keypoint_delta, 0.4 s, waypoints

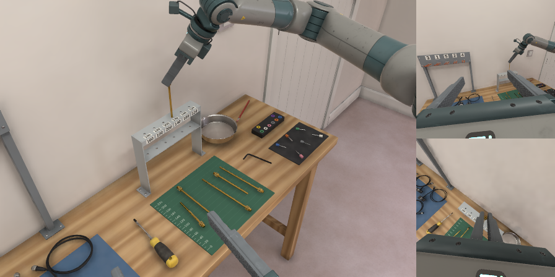R -116 519 863, -53 84 12, 22 0 98, 11. L -52 406 254, -51 12 85, 84 -11 53, 128. Camera 872, -1 65 76, 100 1 0

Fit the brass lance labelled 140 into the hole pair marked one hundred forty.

R500557500502500511497501490 L500500500499500500499500500
